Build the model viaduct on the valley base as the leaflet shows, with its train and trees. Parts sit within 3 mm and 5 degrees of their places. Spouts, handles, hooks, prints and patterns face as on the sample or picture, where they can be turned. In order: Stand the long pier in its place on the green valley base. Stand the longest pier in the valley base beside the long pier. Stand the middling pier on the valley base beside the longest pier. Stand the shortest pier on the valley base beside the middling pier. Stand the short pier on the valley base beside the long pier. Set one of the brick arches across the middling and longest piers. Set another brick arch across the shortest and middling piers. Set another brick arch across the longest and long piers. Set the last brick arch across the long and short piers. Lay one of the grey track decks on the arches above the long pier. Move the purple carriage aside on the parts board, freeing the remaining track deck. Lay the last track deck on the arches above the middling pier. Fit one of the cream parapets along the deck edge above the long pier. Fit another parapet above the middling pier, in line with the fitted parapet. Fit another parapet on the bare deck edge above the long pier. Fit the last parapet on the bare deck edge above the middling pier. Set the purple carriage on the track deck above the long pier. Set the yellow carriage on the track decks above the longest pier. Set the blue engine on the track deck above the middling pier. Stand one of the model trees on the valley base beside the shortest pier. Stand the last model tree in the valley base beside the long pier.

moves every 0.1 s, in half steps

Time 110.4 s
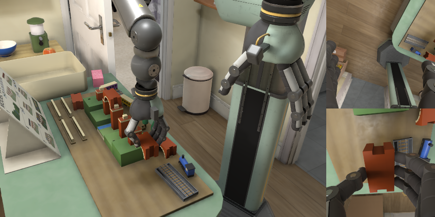C532 R492640435500600500586500550036t500472644i523527646m500526647r477526647e463529493 L548570371500600500423500564126t500576645i523426647m500426647r477426647e617482397

R454464593
R454468593
R453470595
R453474595e465478594
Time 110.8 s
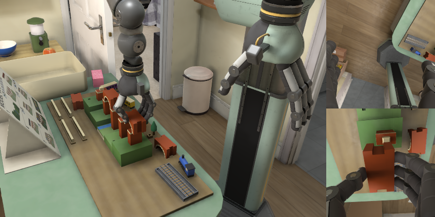C532 R482633455501600500586500551036t500472644i523527646m500526647r477526647e452524513 L548570371500600500423500564126t500576645i523426647m500426647r477426647e617482397

R454478593e473480595
R453480595e479486597
R453484595e485490599
R454488593
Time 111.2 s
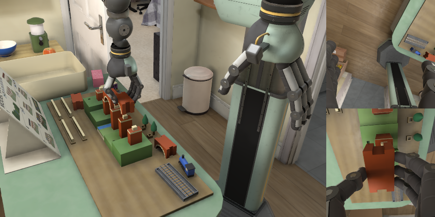C532 R472629475501600500586499551036t500472644i523526646m500526647r477526647e447520536 L548570371500600500423500564126t500576645i523426647m500426647r477426647e617482397

R451490596
R451490596
R454492596
R455494594
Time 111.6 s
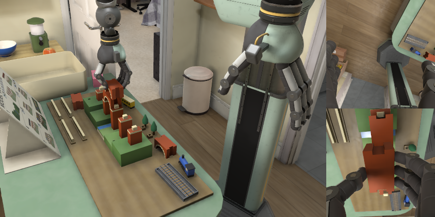C532 R461627496501600500586499551036t500472644i523526646m500526647r477526647e448523562 L548570371500600500423500564126t500576645i523426647m500426647r477426647e617482397

R458498588e524514594
R461500581e526520581
R466502567e525528569
R472504559
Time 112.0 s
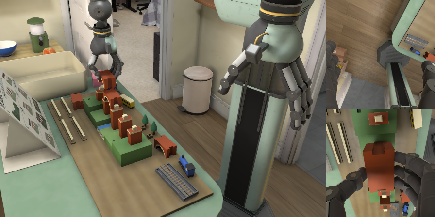C532 R452627513501600500586499551036t500472644i523526646m500526647r477526647e454528582 L548570372500600500423500564126t500576645i523426647m500426647r477426647e617482397

R480506545
R487510530502500501500
R495512514
R500510503
